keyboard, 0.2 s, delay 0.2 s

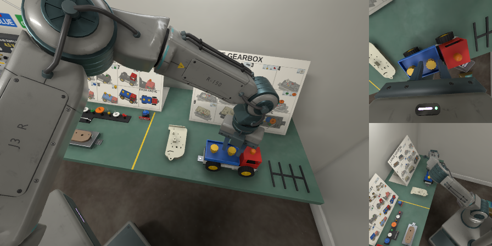R 178 455 294, 0 100 1, 89 0 -47, 37. Camera 550, 3 75 66, 100 -5 0

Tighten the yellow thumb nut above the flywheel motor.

> a1 q24
